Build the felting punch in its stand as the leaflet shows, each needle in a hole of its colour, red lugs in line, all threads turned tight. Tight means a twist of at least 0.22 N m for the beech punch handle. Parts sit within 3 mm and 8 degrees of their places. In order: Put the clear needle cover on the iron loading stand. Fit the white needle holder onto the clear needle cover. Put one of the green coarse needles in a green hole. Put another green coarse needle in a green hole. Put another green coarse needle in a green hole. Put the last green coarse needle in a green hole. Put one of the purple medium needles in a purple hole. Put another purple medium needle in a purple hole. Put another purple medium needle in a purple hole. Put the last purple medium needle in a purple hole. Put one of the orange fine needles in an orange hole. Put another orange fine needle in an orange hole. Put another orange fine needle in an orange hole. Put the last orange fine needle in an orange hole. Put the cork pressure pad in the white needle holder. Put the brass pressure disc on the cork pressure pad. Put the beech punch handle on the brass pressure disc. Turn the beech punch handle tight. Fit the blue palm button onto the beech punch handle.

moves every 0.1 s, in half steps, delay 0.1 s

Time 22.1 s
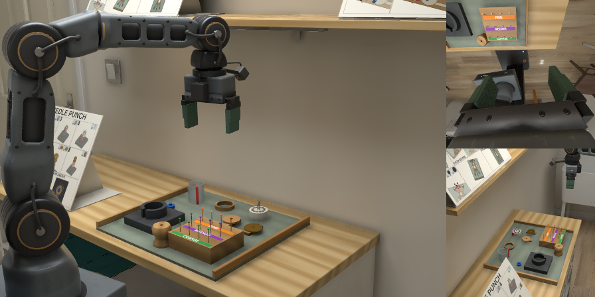C517 R492572527499600500585501447094e418524487

hold
B504500495
B513500483
B520499471
B519499472
B510500486
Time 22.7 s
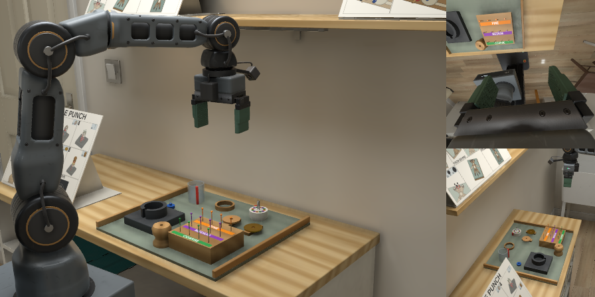C517 R500572526499600500581501441094e423524491

hold
hold
hold
hold
hold
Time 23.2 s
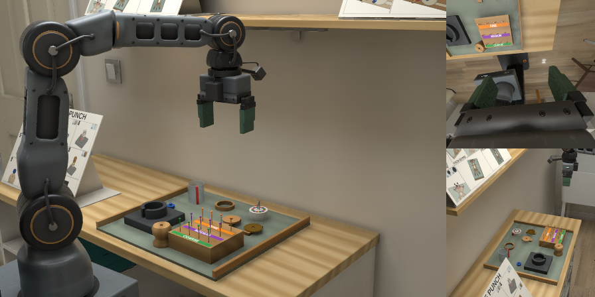C517 R500572526499600500581501441094e423524492

hold
hold
R496512520500498500472
R489524543
R483536565500496500500
R481546579500496500500
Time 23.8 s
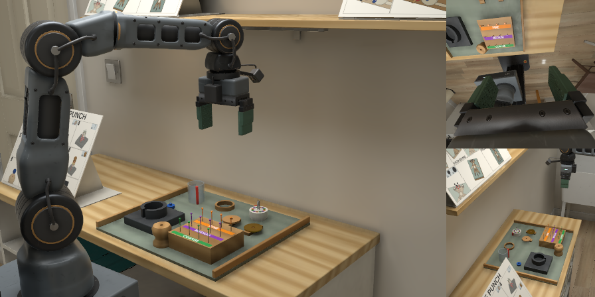C517 R498576533499600500581501442094e425524493

R479550585500496500500
R478550587502494501500
R479548585503494500500
R479550588501496498500
R479548588500496500500
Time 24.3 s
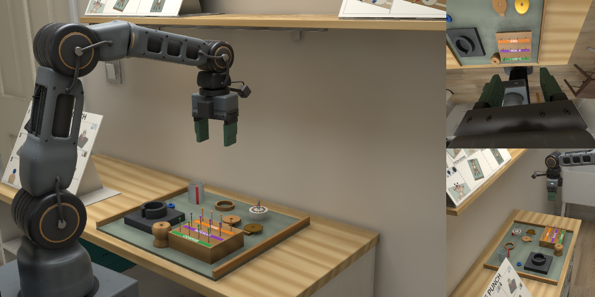C517 R493589556499600500584500446066e431526502

R479548588502494501500
R479550588503494500500
R479550588501494498500
R479550585
R479550585502496501500
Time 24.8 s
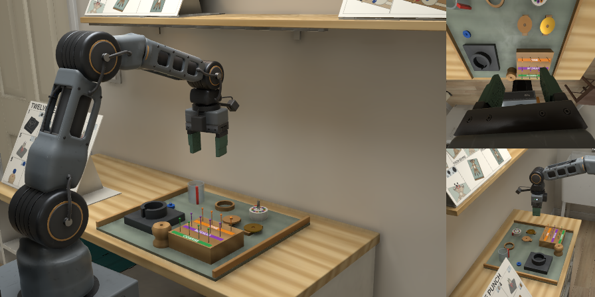C517 R487603580500600499587500450066e437533517

R480548586502494501500
R479550588501494498500
R479550585501494498500
R478550587
R480548586502496501500
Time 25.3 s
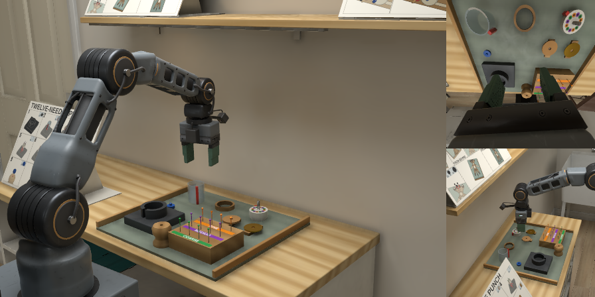C517 R480617603500600499589500454066e441545535

R480550586502494501500
R480550584501494498500
R480550581501494498500
R487544558501494498500
R495536533502494501500
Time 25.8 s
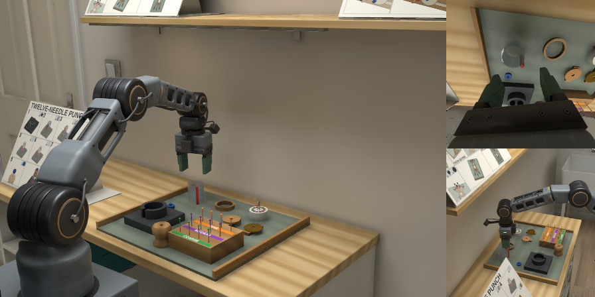C517 R475630626500600499591500459066e442564551

R499518513502496501500
R500506503
hold
hold
R505520497
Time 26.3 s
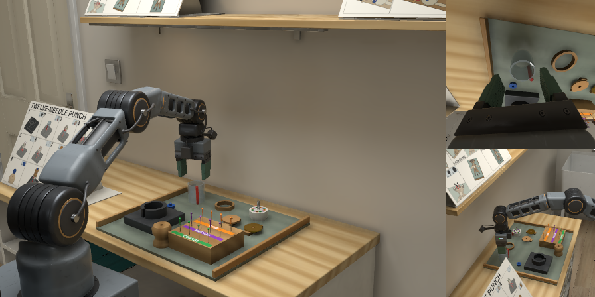C517 R474634629500600500592500461066e442567552

R507540495
R505546497
R501540498500500500481
R500526500
R499510502
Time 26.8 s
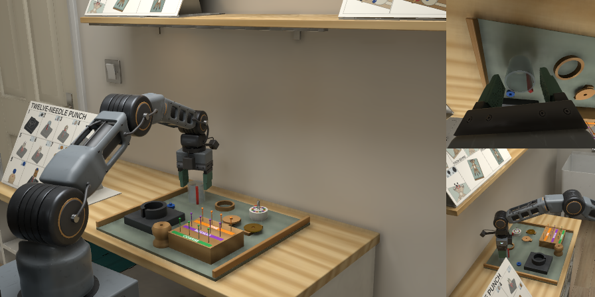C517 R475644628500600500592500461066e443570554

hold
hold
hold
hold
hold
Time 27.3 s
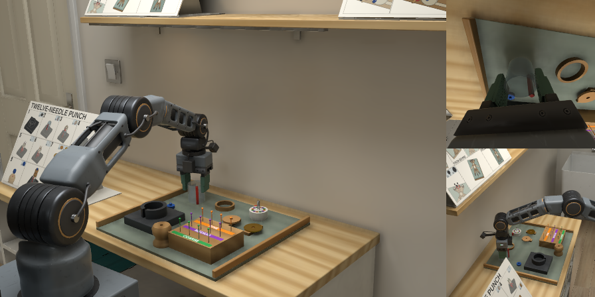C517 R475644628500600500592500461050e443570554

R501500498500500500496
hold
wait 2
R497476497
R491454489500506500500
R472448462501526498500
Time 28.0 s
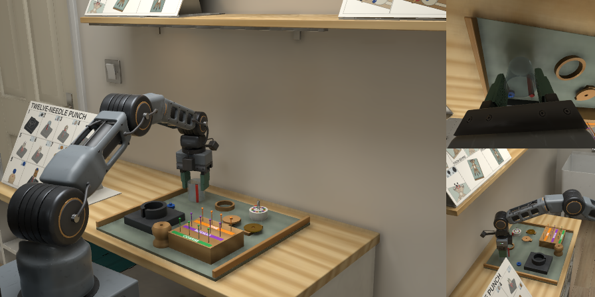C517 R474639627500600500591500459050e442566552

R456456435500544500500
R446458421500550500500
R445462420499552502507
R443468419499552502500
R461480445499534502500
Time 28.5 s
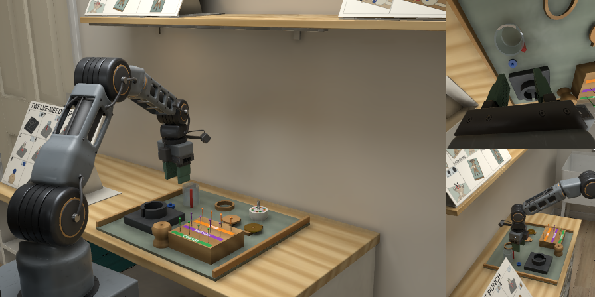C517 R460629607500600501564500423047e433542535

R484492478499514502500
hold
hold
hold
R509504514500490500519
